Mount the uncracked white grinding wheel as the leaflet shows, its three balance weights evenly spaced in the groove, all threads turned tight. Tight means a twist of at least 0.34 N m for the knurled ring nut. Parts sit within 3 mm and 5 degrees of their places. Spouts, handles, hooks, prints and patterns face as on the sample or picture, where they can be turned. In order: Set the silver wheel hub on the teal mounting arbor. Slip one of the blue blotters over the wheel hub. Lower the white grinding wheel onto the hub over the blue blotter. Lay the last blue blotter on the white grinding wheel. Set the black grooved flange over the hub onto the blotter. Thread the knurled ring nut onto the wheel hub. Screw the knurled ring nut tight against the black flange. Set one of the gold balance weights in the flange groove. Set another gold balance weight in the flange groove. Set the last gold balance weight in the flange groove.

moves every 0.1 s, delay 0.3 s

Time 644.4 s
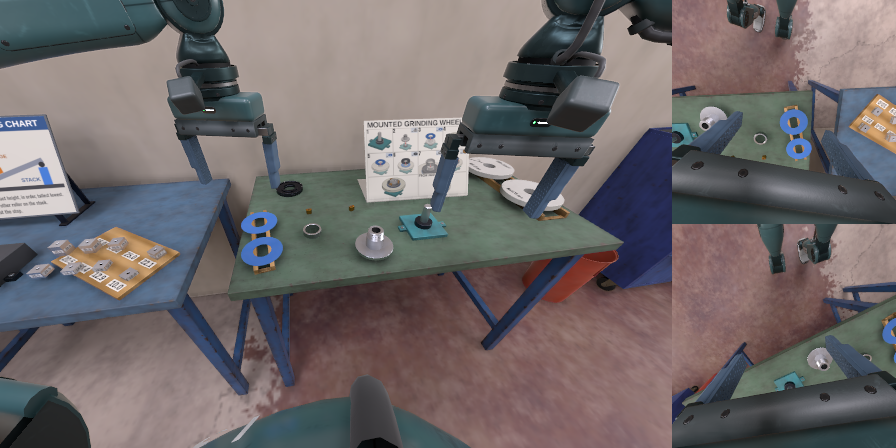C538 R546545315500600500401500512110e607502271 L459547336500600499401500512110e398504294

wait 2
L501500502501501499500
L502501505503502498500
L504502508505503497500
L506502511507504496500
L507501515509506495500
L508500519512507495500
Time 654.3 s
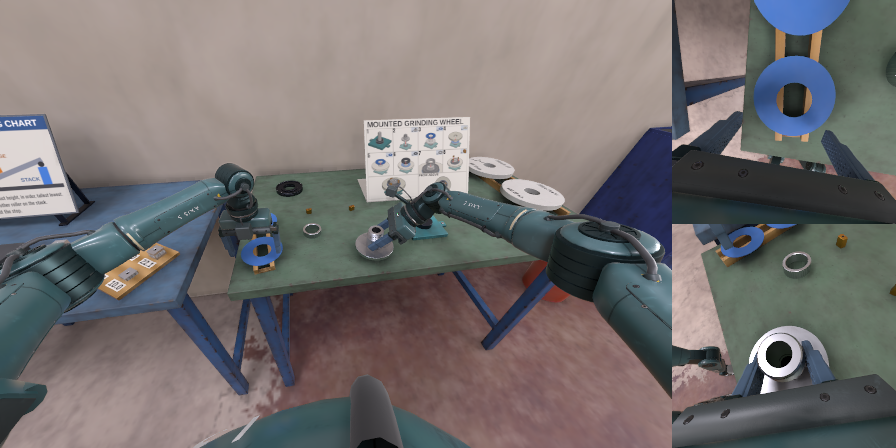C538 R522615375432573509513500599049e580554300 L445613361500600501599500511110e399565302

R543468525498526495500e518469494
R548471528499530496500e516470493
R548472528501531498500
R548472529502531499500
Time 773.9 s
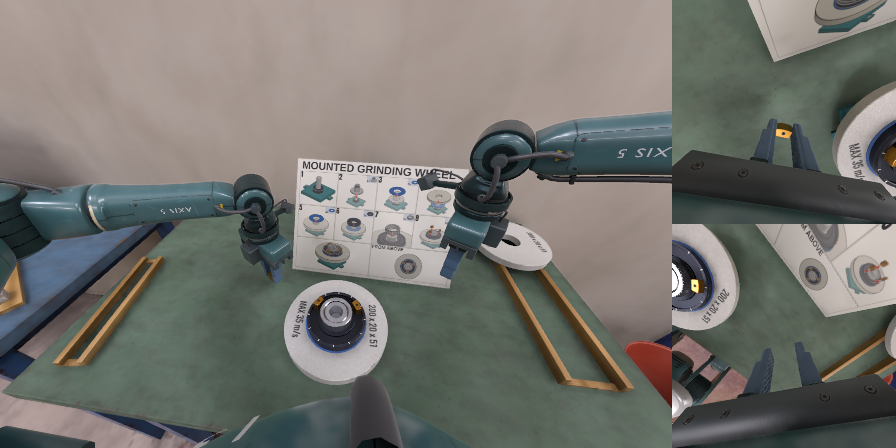C538 R549582321501600500561499579031e607509276 L464606335500600500571500430021e396542305

L523482475499549500500
L523482475499549501500e517489510
L523483474500550500500e518488509
L523486474500549500500
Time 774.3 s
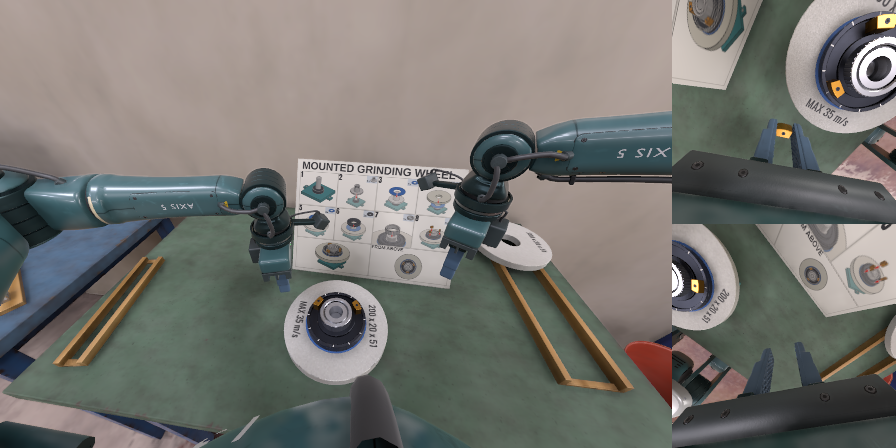C538 R549582321501600500561499579031e607509276 L474598324500600501506501400021e400539308

L523491474500549500500
L524497474500549501500
L524504473499549500500
L523508475499546500500
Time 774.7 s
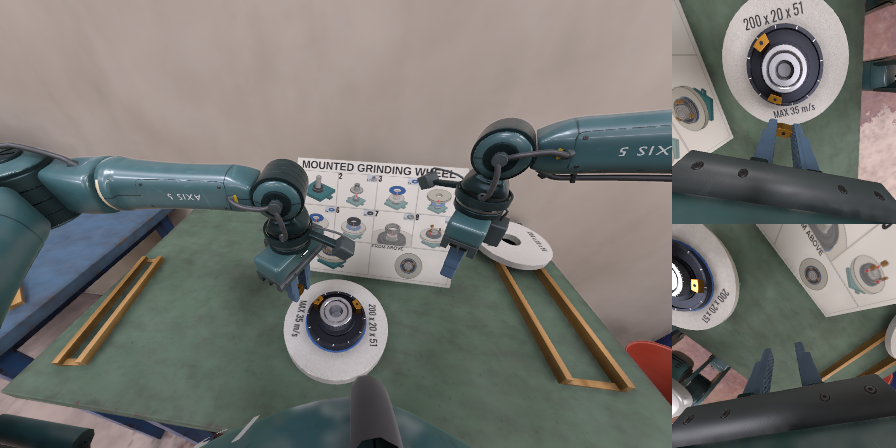C538 R549581321501600500561499579031e607509276 L483591313500600500439500420021e407534312

L520511477500542500500
L515513482500532500500
L510515488500521500500
L505511494500511500500
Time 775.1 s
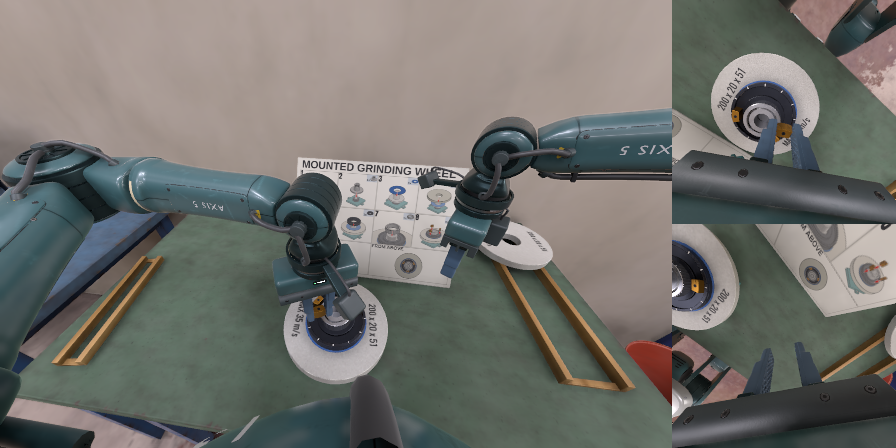C538 R549581321501600500561499579031e607509276 L492592302500600500403500478021e418536316

L501507498e501501501
L500503500e500499500
Le500498500
hold
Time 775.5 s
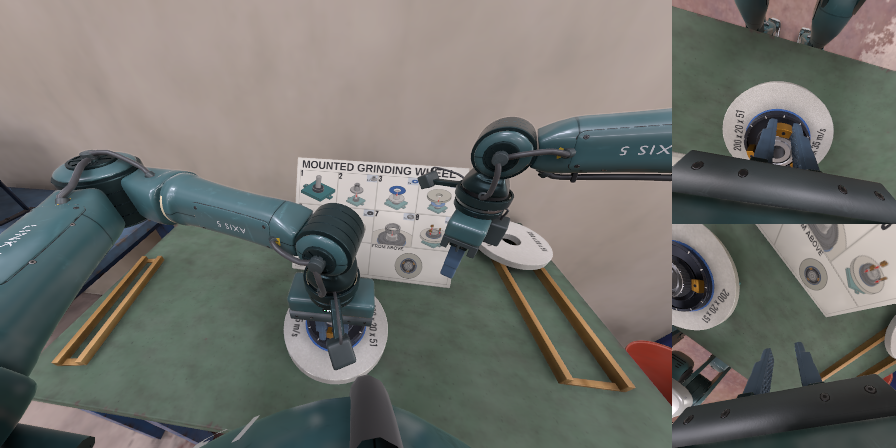C538 R549581321501600500561499579031e607509276 L497597297500600500401500512021e425539318

hold
hold
hold
hold
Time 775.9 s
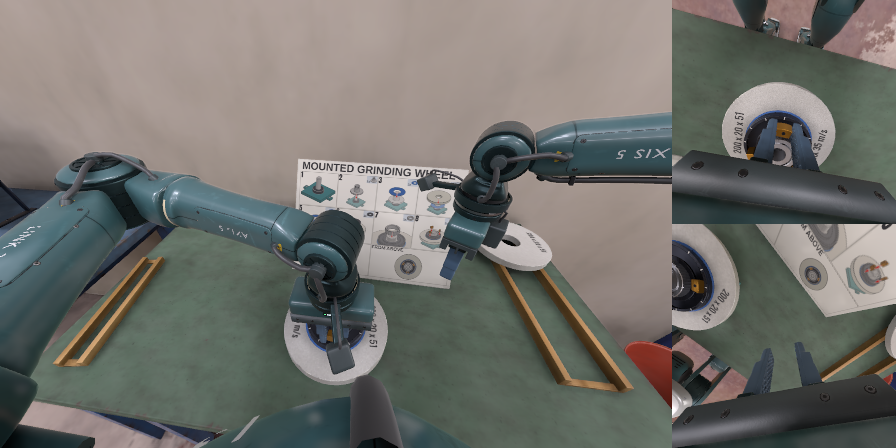C538 R549582321501600500561499579031e607509276 L497599297500600500401500513021e425540318

L500503501500499500500
L499506501
L499508501500499500500
L500508500
L500507500
L500504500
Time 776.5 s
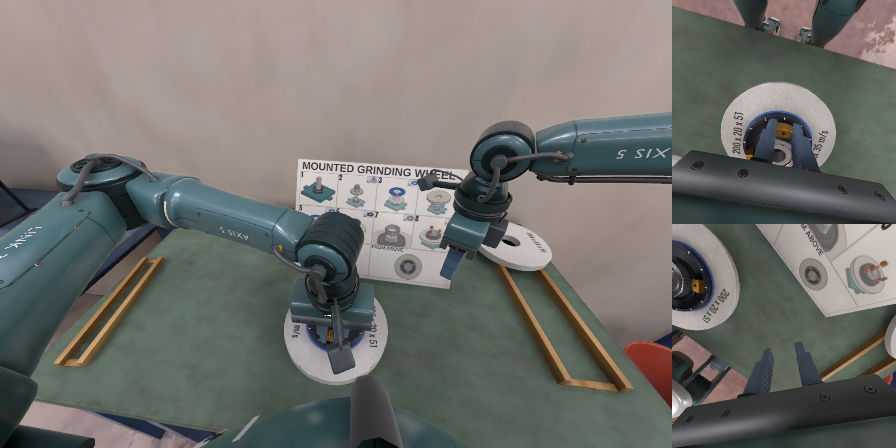C538 R549582321501600500561499579031e607509276 L497600297500600500401500512021e425540318

L500502500
hold
hold
L500500500500500500510
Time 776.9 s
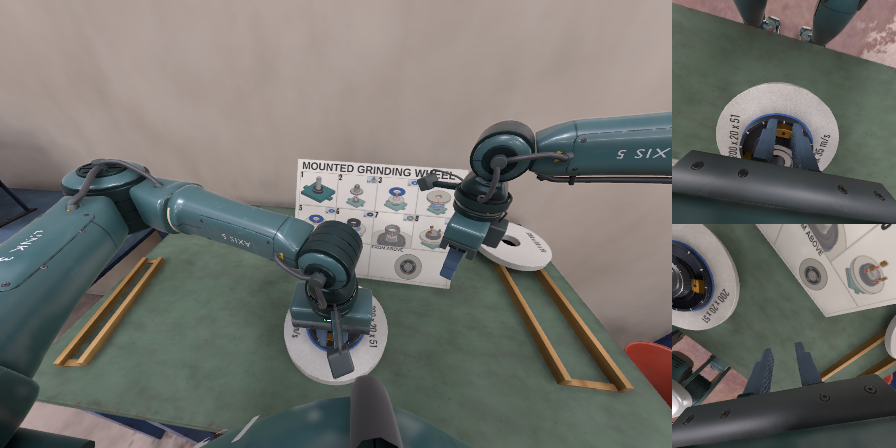C538 R549582321501600500561499579031e607509276 L497603297500600500401500511021e425542318

L500500500501500500506
hold
L500500500500500500500
L500497500500500500504
L500490500
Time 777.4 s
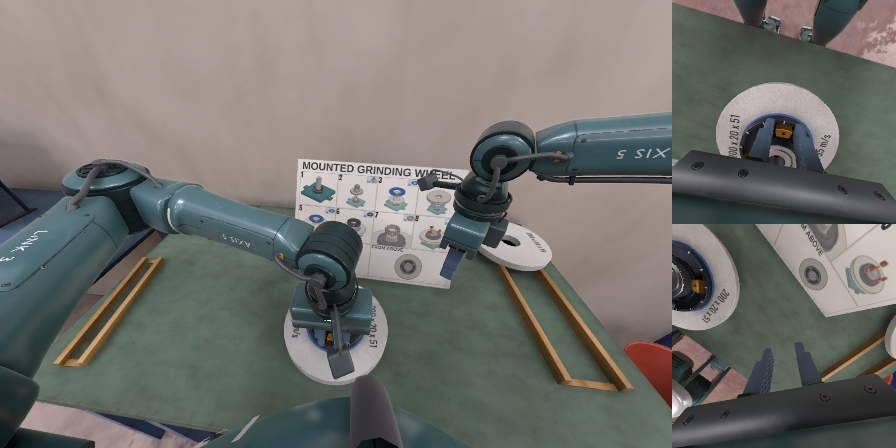C538 R549582321501600500561499579031e607509276 L497603297500600501401500511027e425542318

L499479498
L496470495
L492464490
L486463483
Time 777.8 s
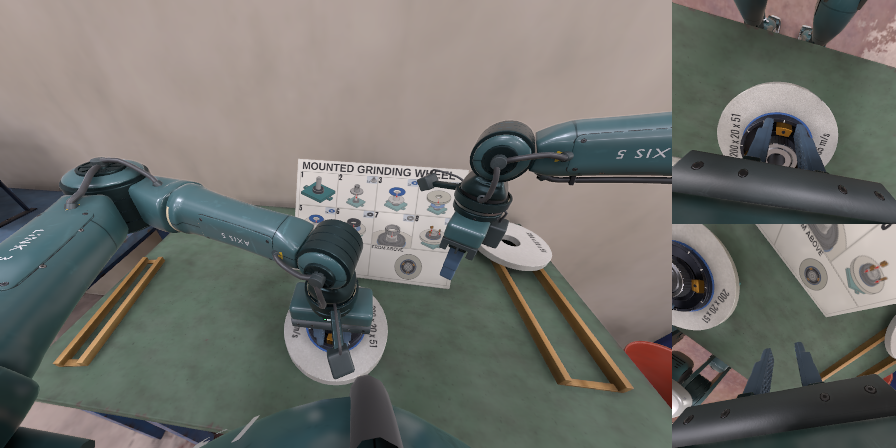C538 R549582321501600500561499579031e607509276 L497601297500600501401500511031e425541318

L483464478499500500500
L482466477
L485470480499499500540
L489477485500500500540e492484495
